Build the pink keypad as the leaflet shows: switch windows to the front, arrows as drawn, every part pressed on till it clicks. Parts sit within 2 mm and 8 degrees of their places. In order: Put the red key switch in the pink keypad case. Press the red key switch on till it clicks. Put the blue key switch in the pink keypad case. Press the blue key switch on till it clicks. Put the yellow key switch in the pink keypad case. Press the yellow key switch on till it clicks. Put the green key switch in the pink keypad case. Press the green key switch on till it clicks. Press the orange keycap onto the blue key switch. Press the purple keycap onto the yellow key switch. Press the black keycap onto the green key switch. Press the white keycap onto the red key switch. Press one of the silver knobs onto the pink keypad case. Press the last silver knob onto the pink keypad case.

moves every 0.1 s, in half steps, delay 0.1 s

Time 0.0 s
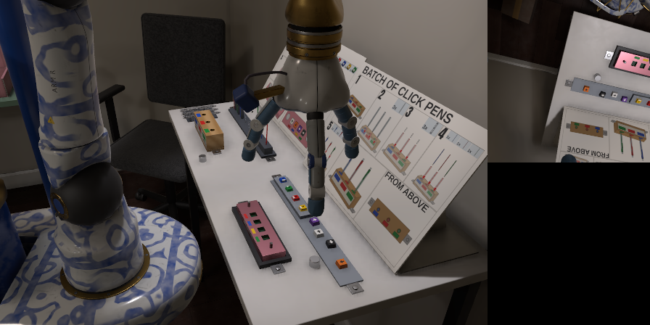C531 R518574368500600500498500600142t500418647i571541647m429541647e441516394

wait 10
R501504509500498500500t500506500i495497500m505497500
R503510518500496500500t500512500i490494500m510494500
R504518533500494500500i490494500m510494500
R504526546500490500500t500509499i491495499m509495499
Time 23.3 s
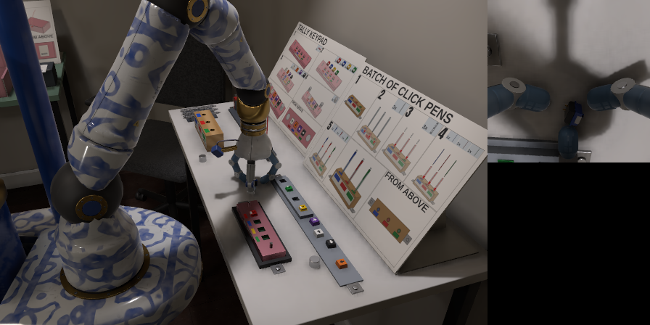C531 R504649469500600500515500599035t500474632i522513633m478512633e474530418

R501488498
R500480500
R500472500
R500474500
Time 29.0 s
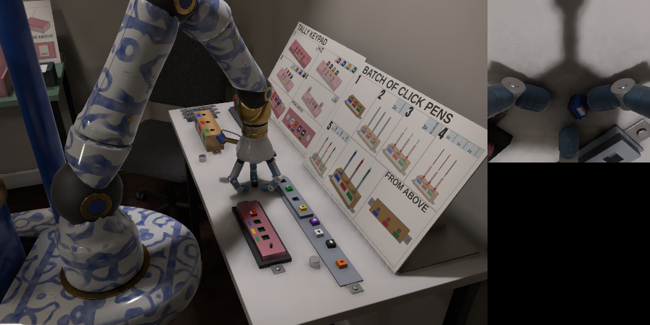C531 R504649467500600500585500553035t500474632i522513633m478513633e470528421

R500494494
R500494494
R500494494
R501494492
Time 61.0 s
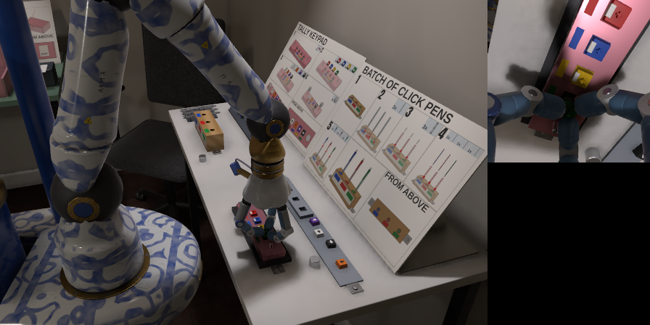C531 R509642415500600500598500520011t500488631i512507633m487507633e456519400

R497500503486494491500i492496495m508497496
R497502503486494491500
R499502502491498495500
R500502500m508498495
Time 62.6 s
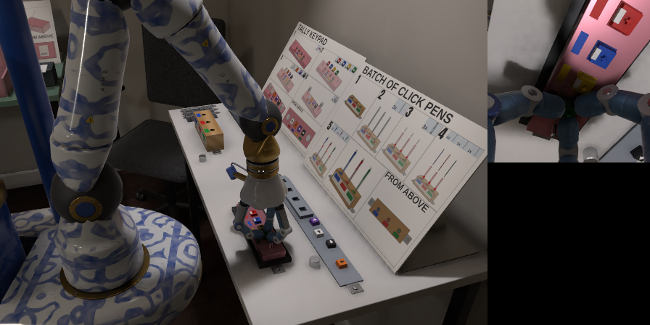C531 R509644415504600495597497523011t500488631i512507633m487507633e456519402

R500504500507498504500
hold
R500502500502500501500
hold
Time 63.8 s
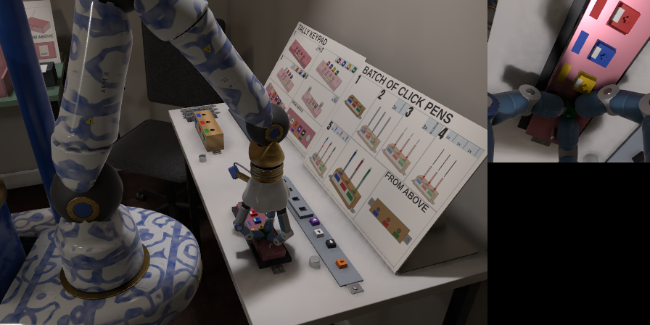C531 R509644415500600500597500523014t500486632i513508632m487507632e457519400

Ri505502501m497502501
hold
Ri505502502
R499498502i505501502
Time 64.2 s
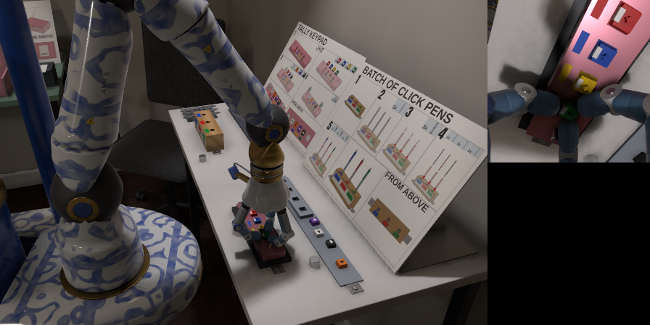C531 R508644415500600500597500523019t500483632i514509632m484509633e457519400

R499488502
R499482502
R500486500i501500500
Ri498499500
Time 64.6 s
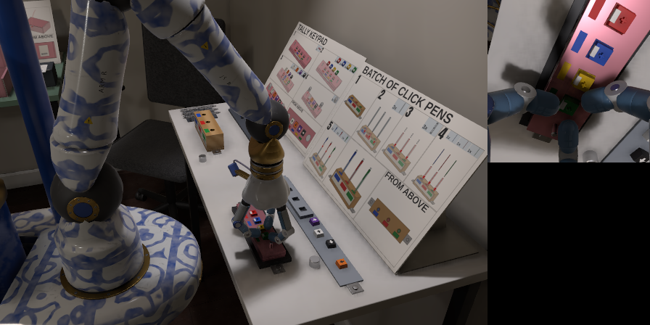C531 R508642415500600500597500523022t500483632i518510633m483509633e455519400

Rt500499501
Rm501500500
Rt500502501i497499500m503499500
R502500501t500504500i495498499m505497499
R502502501t500505500i495497499m505497499
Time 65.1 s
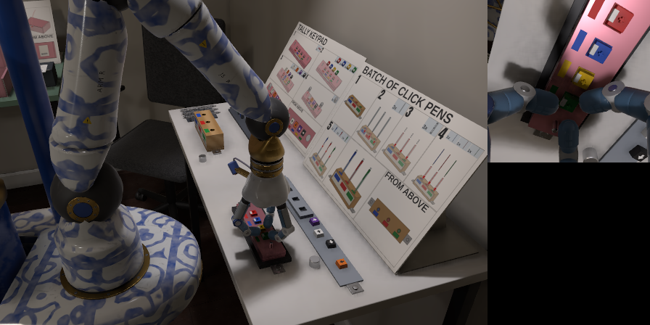C531 R508641415500600500597500523021t500482633i516509633m484509633e455519400

R500504500t500504500i495497500m505497500
Rt500499500i499500500m501500500
R500502500t500502499i497498498m503498498
R500504500t500502500i498499500m501499500
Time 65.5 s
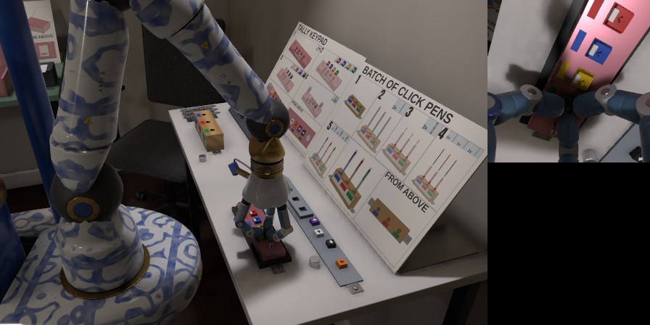C531 R509642415500600500597500523010t500487633i511506633m489506633e456519400

R500510500t500502499i498499499m502499499
R500516500t500502499i496498498m504498498
R500518500t500504498i494496496m507496496
R498520499t500503499
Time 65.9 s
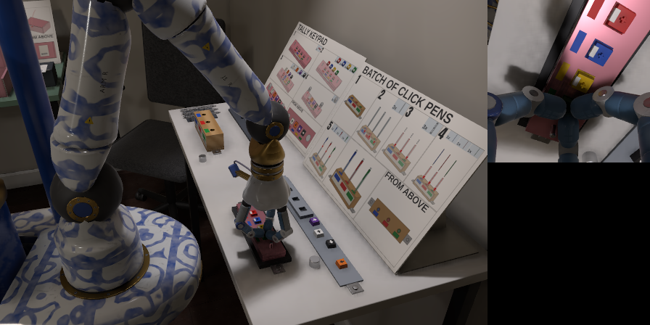C531 R509643415500600500597500523005t500489631i509505631m491505631e457519400

Rm505498499
R498516499t500500502i498499501m502500501
hold
hold
R498492499t500499502i499500501m501500501
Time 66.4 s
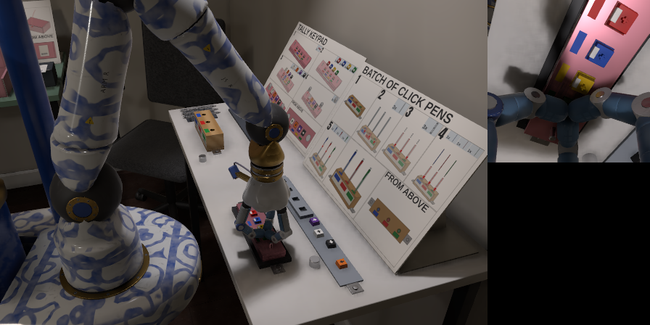C531 R509644415500600500597500523001t500490629i508504629m493503629e457519401

R503470497t500495502i504503502m496503502
R525470489500498500500t500491502i509505502m491506502
R551486479t500490501i510506502m490506502
R580500467500496500500m492505502
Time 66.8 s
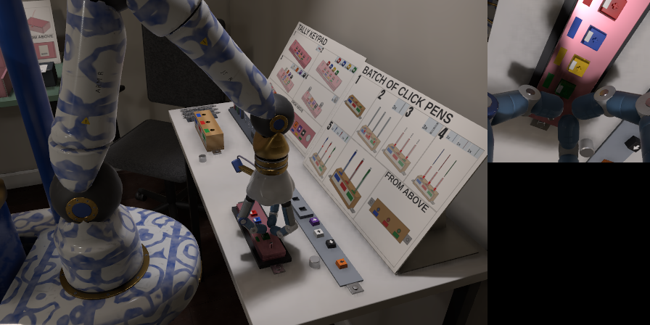C531 R512639414500600500597500524013t500484632i512507631m488507631e455519400

R598500459500494500500
R605498457
R605502457499496497500
R588514464499496497500
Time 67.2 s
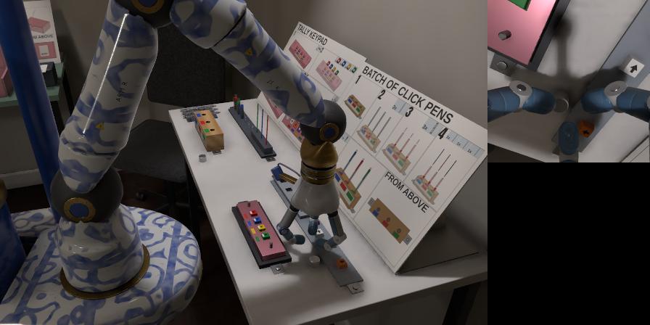C531 R533639405499600500596501527025t500479632i518510633m482510633e469524398

R566526471499496497500
R539526485
R514518496
R500508500501500498500
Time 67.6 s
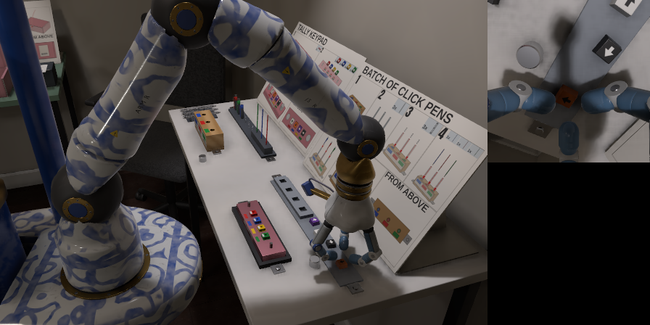C531 R545645400500600500596500529025t500479632i518510633m482510633e481530397

hold
hold
hold
R499510497
R497520497500498500500
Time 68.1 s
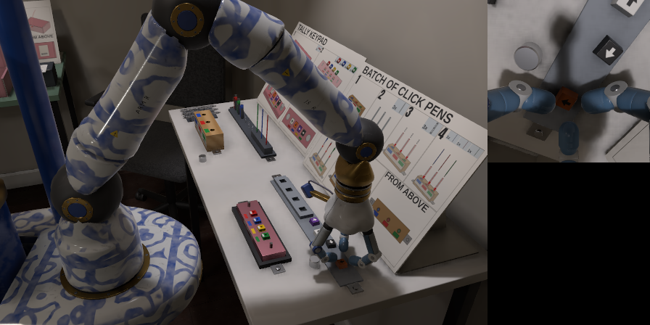C531 R544645400500600500596500529025t500479632i518510633m482510633e481531396

R497520497
R498512499
R500506500
hold
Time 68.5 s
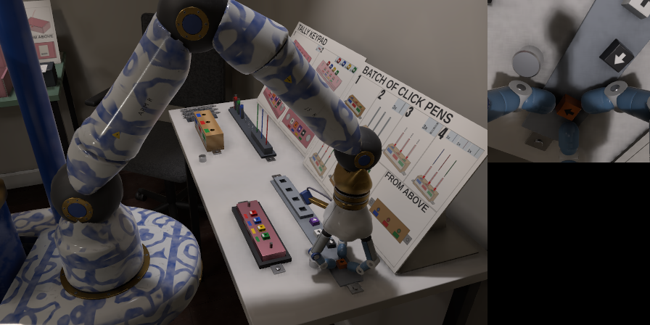C531 R544649400500600500595500530025t500479632i518510633m482510633e483532396

hold
hold
Rt500505501i496498500m504497500
hold
Rt500505500i496498500m505497500
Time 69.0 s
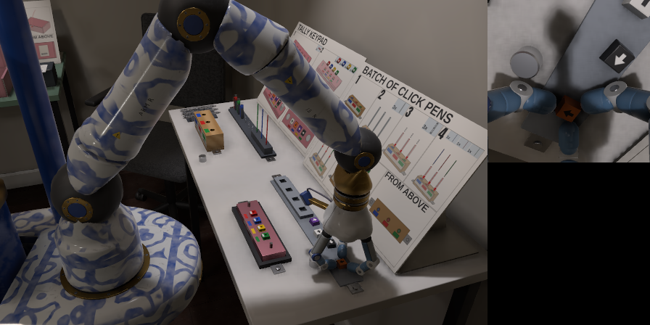C531 R544649400500600500595500530022t500481633i516509633m484509633e483532396

Rt500504500i496497500m505497500
Rt500504500i499500500m501500500
Rt500500499i499499499m502499499
Rt500501498i495498497m505498497
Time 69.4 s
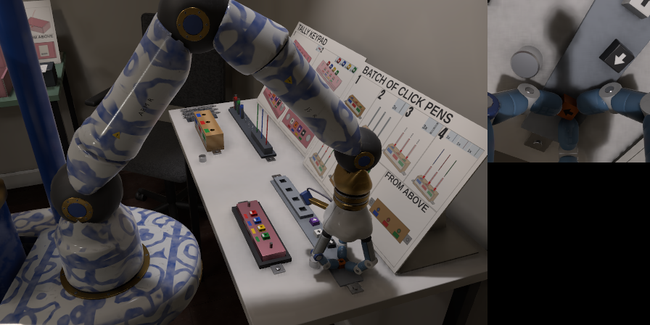C531 R544649400500600500595500530016t500485633i514508634m486508634e483532396

Rt500503497i493496495m508496495
Ri492496495
Rm508496495
R500494500i492497495
R500482500
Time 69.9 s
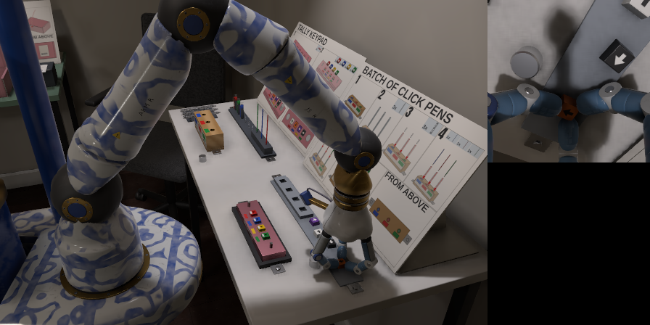C531 R544649400500600500595500530016t500485632i515508633m486507633e483532396

R489466509
R467452523
R443456538
R424474551
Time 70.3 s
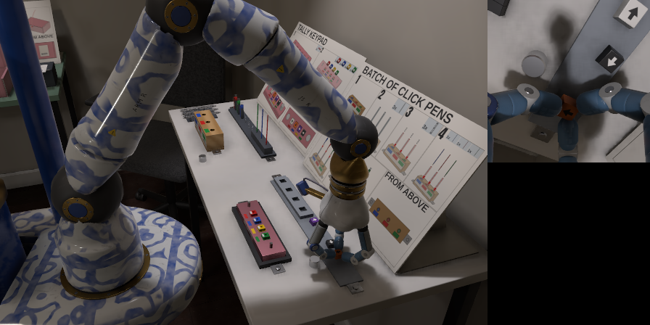C531 R541642402500600500595499530016t500485632i514508633m486507633e477528397

R415490560
R412496564
R412498562
R412500564
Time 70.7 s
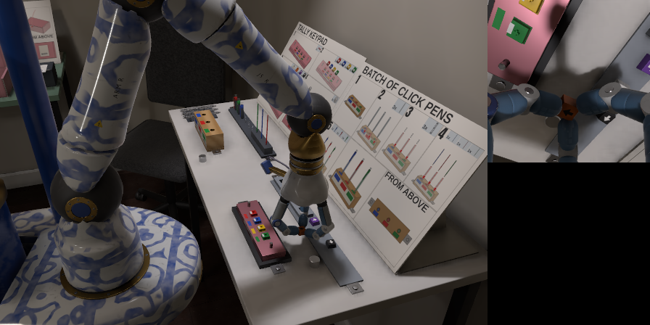C531 R524639414501600500595499530015t500485632i514508633m486507633e464522400

R420500558
R434500546
R456504530
R481510513
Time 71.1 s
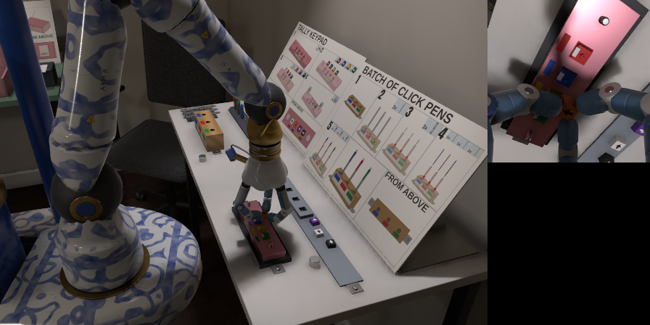C531 R507639426501600500595499530015t500485632i514508633m486507633e453518402

R497512503
R502510501
hold
hold
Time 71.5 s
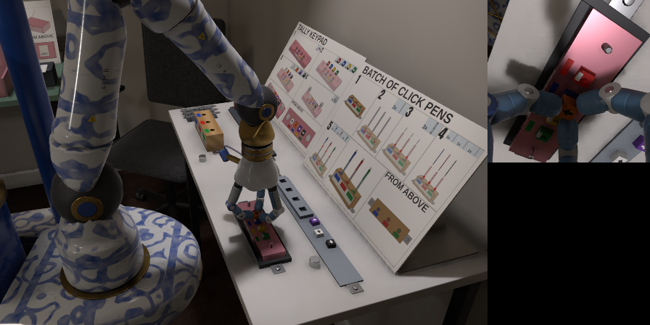C531 R505641428500600500595500530015t500485632i514508633m486507633e454519403

hold
R503502499
R504504499
R503506499
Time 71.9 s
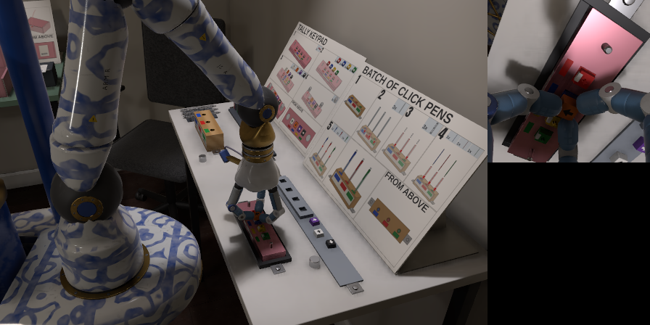C531 R505641428500600500595500530015t500485632i514508633m486507633e454519403

R500506500
R500506500t500503498i492498495m509497494
R500506500
hold
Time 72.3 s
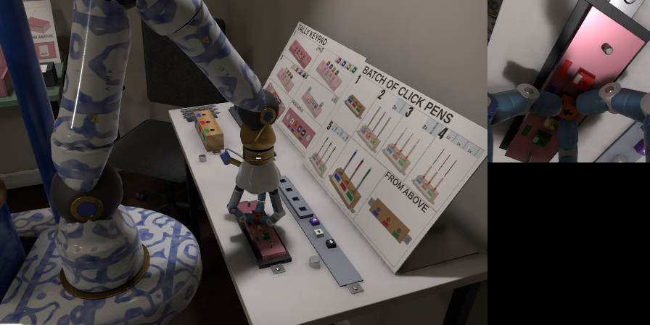C531 R505643428500600500595500530016t500485632i514508633m486507633e456519403

R500502500
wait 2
R500506500
R500508500
R500510500
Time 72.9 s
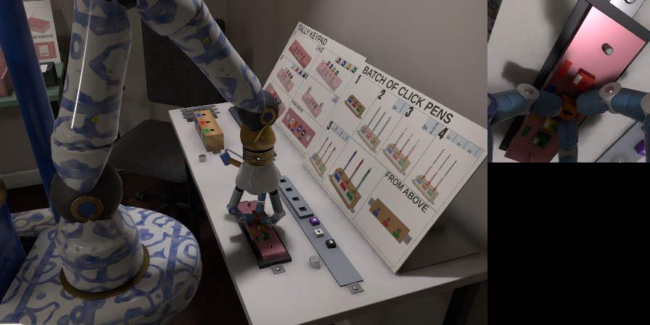C531 R505643428500600500595500530016t500485632i515508632m486507633e456519404

R500512500
hold
hold
R502506501t500502500i493499498m507497497
R502502501t500501500i498499499m502499499
